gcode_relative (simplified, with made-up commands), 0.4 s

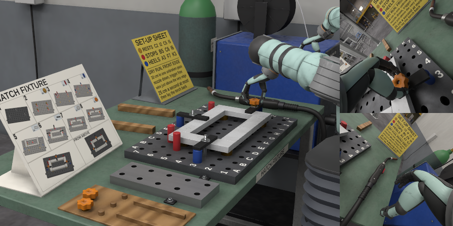R 411 -441 186, 0 0 -100, 100 -8 0, 64, tips 13 1 104, 18 78 105, 3 77 105. L 494 -165 74, 0 0 -100, -96 -30 0, 31, tips 14 -15 104, 21 -59 105, 6 -60 105. Base. Camera -351 1454 623, 58 -75 -32, -79 -61 0

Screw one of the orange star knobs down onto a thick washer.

T2 G91 G1 X-0.6 Y0.1 Z-0.2 A0.1 B0.1 C-14.6 S16.3
T2 M100 (thumb) -0.2 -2.0 -0.9
T2 M100 (middle) -0.1 1.1 -0.1
